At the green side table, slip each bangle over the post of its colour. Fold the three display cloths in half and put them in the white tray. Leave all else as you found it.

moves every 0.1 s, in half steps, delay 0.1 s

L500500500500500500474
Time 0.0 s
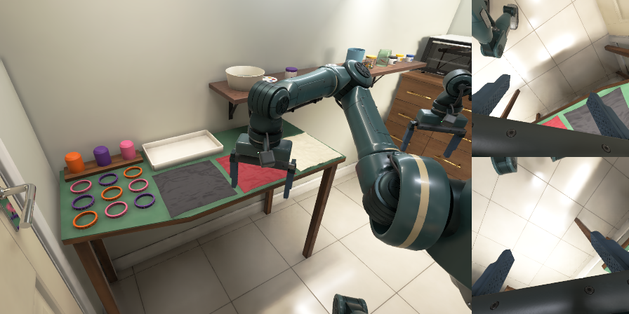C533 R651603421500600501404500528110e715560384 L518597365500600501404500527110e574547414

L494496501492502509500
L484488502480502523500
L479482505473504533500
L478480507469506535500
L479480510469508535500
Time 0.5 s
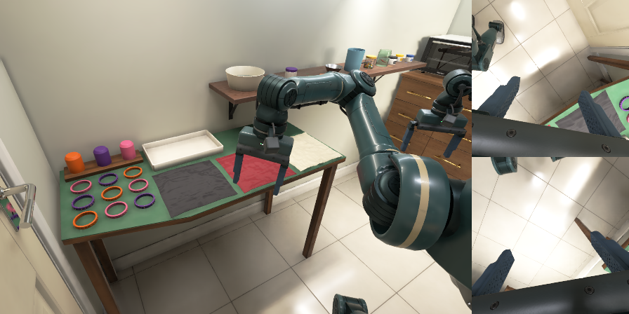C533 R651603421500600501404500528110e715559384 L514594366481597484406487531084e583557419

L479480513468510536500
L480480515468512536500
L481480518467514535500
L480480523465516534500
L483482525465518534500
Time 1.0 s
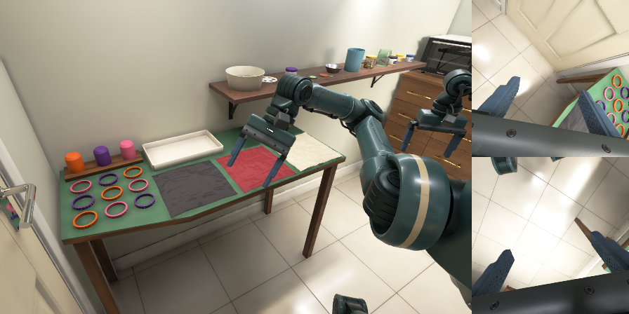C533 R651603421500600501404500528110e715559384 L509589370449577461418470548084e597579421

L484484528464520536500
L483484529464520536500
L480484533462522535500
L480486533460524534500
L481484535459524535500
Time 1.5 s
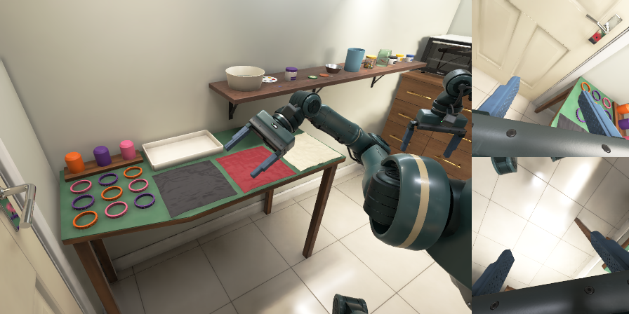C533 R651603421500600501404500528110e715559384 L504585377422541453440468573084e607604415

L480482537459524535500
L477480538458524534500
L477476538457526536500
L479470539457526539500
L482464538459524540500
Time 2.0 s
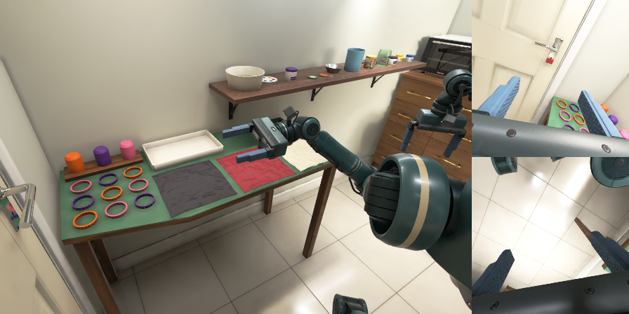C533 R651603421500600501404500528110e715560384 L498578387406496466466486593084e609626404

L485462543459522540500
L492460545459522543500
L498462549459522543500
L507464551461522544500
L516468554461522544500
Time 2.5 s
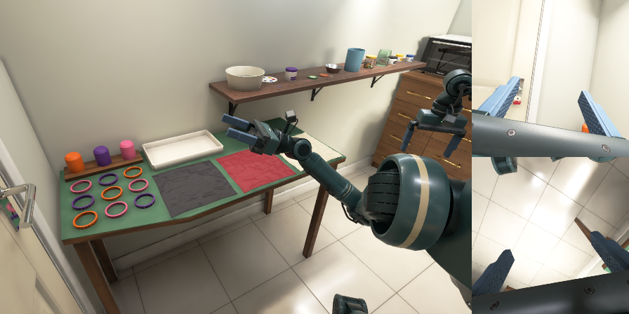C533 R651603421500600501404500528110e715560384 L496568399412453493486513598084e602642392

L523472556463522545500
L530476559464524543500e419568412
L536482561464524543500e407562401
L544490561465524544500e412548402
L549498560465524544500e416532410
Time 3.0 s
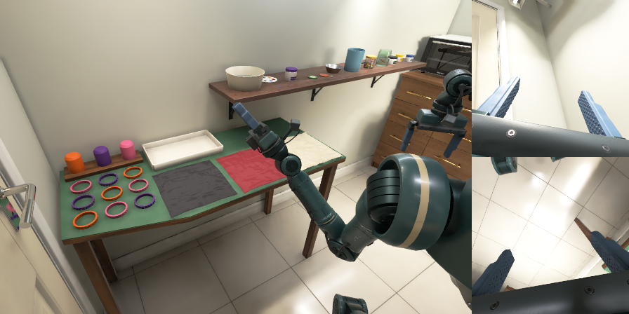C533 R651603421500600501404500528110e715559384 L505562414438427530495541591084e582657371

L550504558465524544500
L551508553465524544500
L550512551465524544500
L547516548464522546500e410488433
L544520546463522545500e407478438
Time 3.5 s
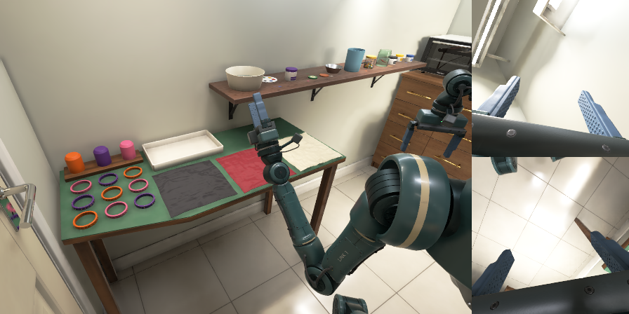C533 R651603421500600501404500528110e715559384 L519565430483426566489567573084e560658350

L541524542461520544500e401466439
L541526540461520544500e398454444
L538526537461520544500e398442451
L536526536461520544500
L537526535461518544500
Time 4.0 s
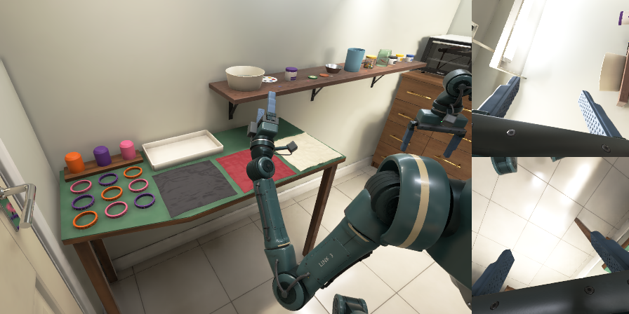C533 R651603421500600501404500528110e715559384 L529571439518451585473581552084e535646337

L537526535461518544500
L540526534462518542500
L543526533462518542500
L545526533465516541500
L546526531466516540500
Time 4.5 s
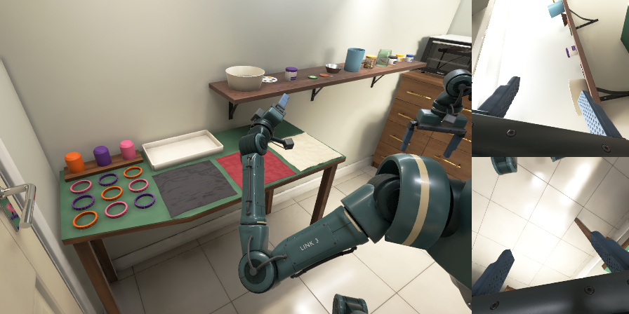C533 R651603421500600501404500528110e715559384 L540579448544494590448580531084e515625337

L551528532468518541500
L554528531469518539500
L558526529472518539500
L560528526473516540500
L561528524476518539500
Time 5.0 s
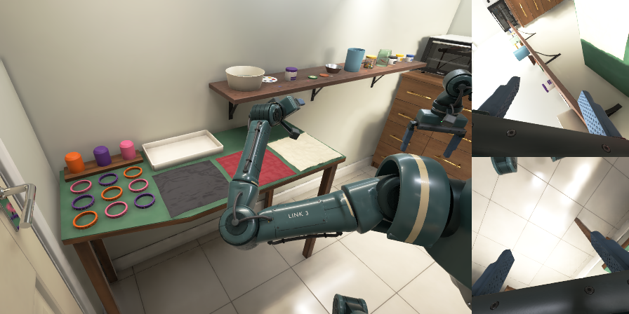C533 R651603421500600501404500528110e715559384 L556587457552538577424561521084e505605351

L560532521476518539500
L560534519478518540500
L558538515479516539500
L554542512479516539500
L547550510478514540500
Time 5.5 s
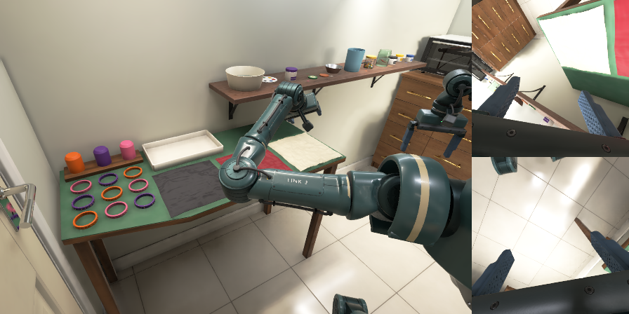C533 R651603421500600501404500528110e715559384 L569596460545567560411539524084e506585368

L539556507478514540500
L527562503478512540500
L513568499478508540500
L496570495478506540500
L484570492477502538500
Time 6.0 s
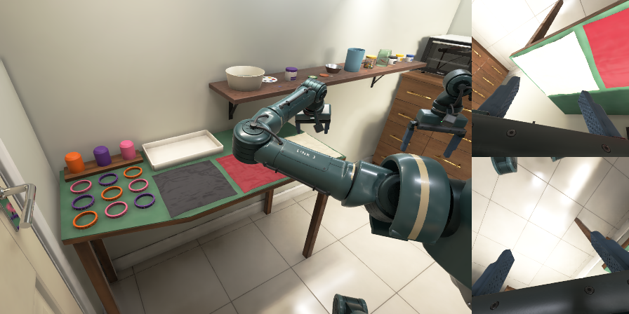C533 R651603421500600501404500528110e715559384 L575613461520589540404509528084e513571383

L481552492482500527500
L489526495
hold
L500500500500500500500
hold
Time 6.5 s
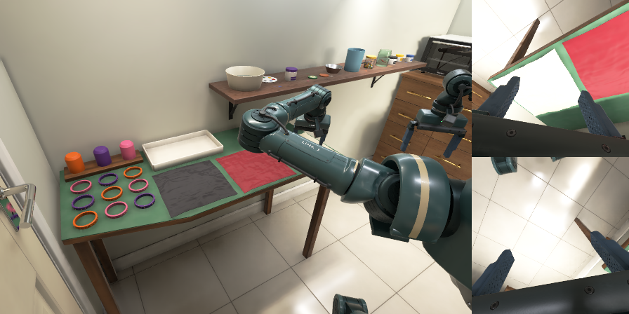C533 R651603421500600501404500528110e715559384 L572620460509594533404500527084e516569386

hold
L498498499
L496498499
L487496501502498501500
L476494500502494501500e493498488
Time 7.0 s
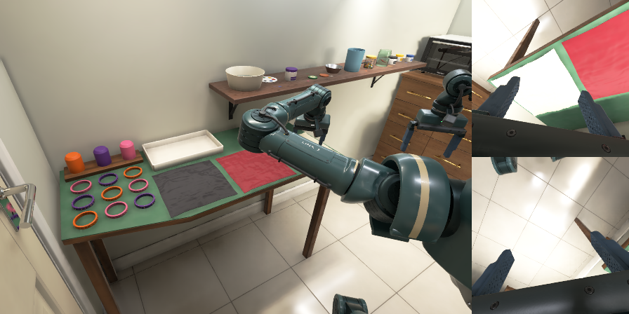C533 R651603421500600501404500528110e715559384 L571620460509594533404500527084e515569386

L467492499501492503500e491498484
L460490499502492504500e489500481
L453492498502490504500e483508474
L447492496503488502500e483514474
L444492494502488501500e481518471
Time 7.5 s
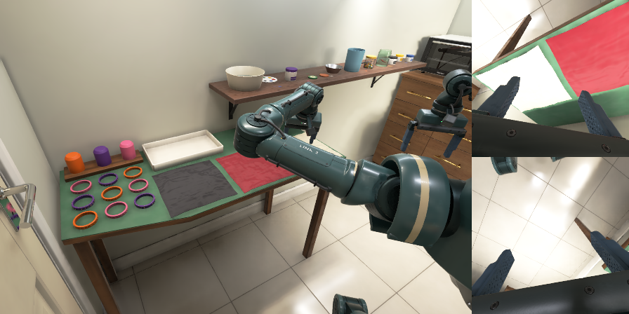C533 R651603421500600501404500528110e715559384 L560617459504593536402497519084e512570380

L442494493502488501500e483520472
L445500489500486500500e485524473
L448504487500486500500e487532477
L453508488498488499500e487540477
L458512487497490498500e489542481
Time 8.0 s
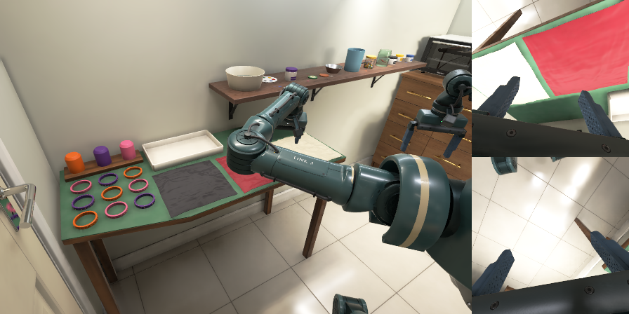C533 R651603421500600501404500528110e715560384 L546617457500593536400497508084e508578373

L469516489498492496500e491542484
Re500500500 L482520491496494495500e497548491
L493522493496496495500e501552498
L505522496497498493500e508556510
L516522501497502493500e512554515
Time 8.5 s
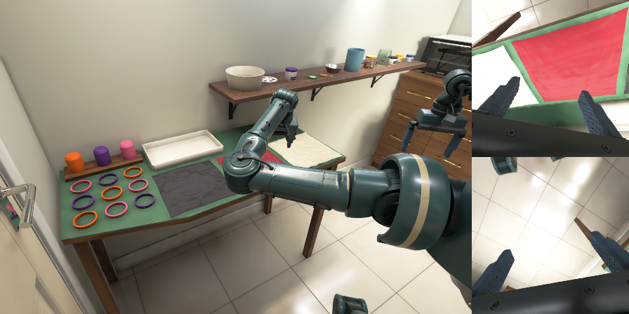C533 R651603421500600501404500528110e715559384 L542622455503594534400502503084e507591372

L525518505496506495500e514544522
L535512509496508495500e520542531
L543510512498508496500e524540536
L549504513498510499500
L552498513500512500500
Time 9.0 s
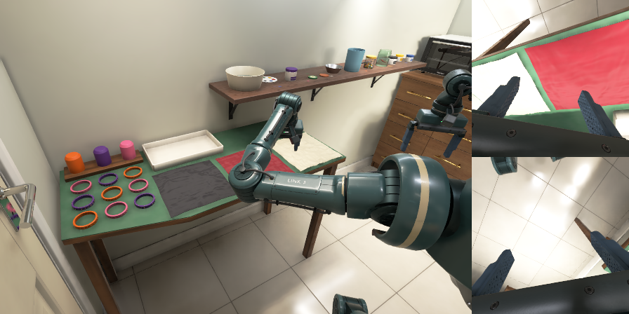C533 R651603421500600501404500528110e715559384 L551625457508595531401505509084e513602379

L553492514502514501500
L552490516502514501500e528514538
L550486515502512501500e526506537
L544484513503512502500e526500537
L541484511502510504500e522500532
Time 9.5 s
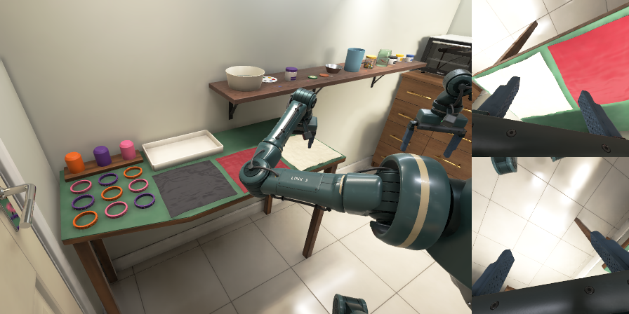C533 R651603421500600501404500528110e715559384 L564622461510594532402504521084e520605389

L537484510502510504500e522498529
L529486507502508504500e517500521
L523488506503506502500e513498516
L517492504502504501500e509498511
L509494501
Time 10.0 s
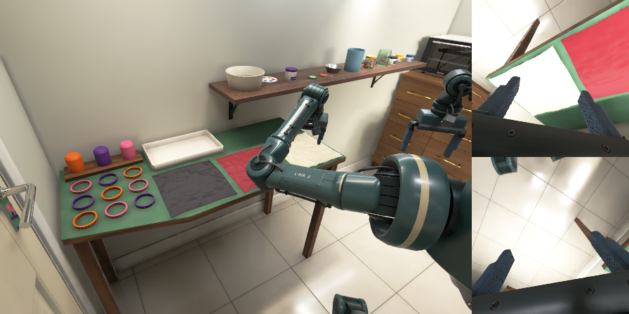C533 R651603421500600501404500528110e715559384 L571619462510594533404500527084e524605395

hold
L500500500
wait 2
B501501501
B503503504
B506507509
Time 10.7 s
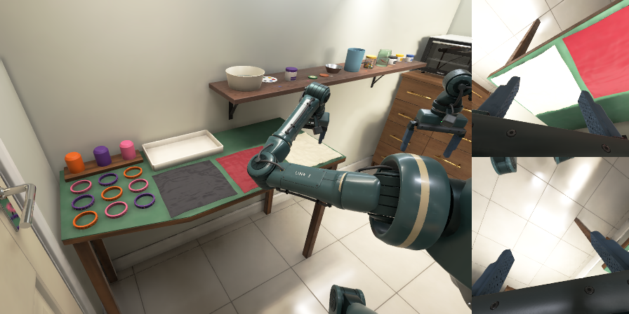C533 R650603421500600501404500528110e714559385 L571619463509594533404500527084e524605395

B509511514
B512515518
B515518522
B518522527
B520525531
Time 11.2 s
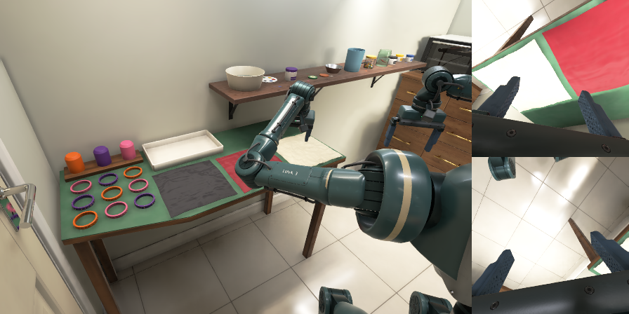C533 R637603431500600501402500521110e703559399 L555619467507594533402500520084e512604396

B522528535
B525531538
B527534541
B528536544
B529538546
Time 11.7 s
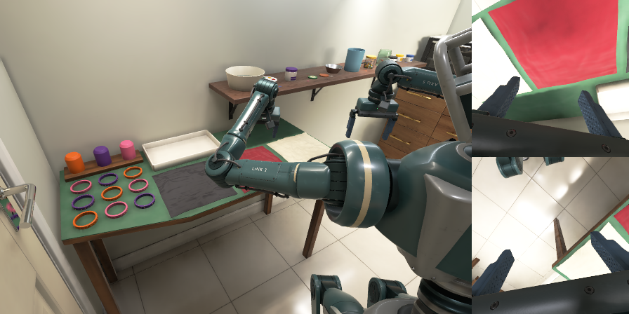C533 R608603447500600501400500507110e678559425 L522619471502594534400500506084e490605395

B531539548
B532541549
B532542551
B532542551
B532542551
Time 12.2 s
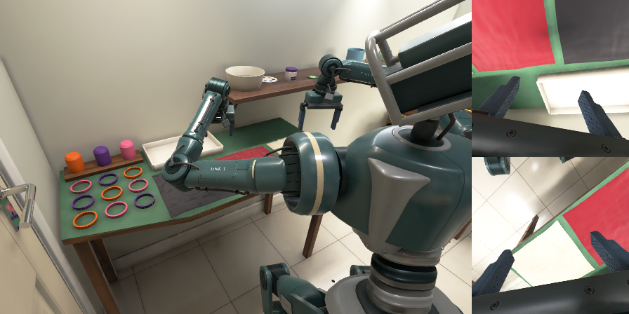C533 R568603462500600501401500489110e641559452 L479619470496594534401500488084e461604389

B533542551
B532541550
B531540549
B530539547
B529537545
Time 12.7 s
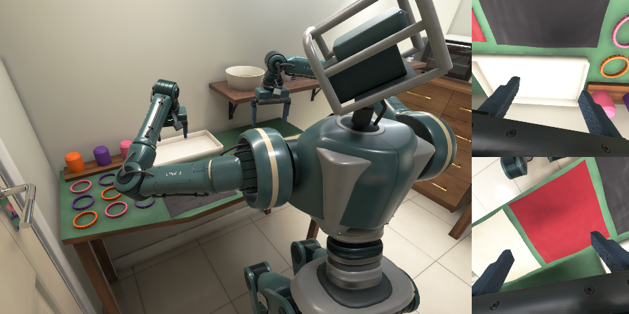C533 R527603469500600501404500471110e600559473 L438619461490594533404500471084e434604379

B528535543
B526533540
B524530537
B521527533
B519523530
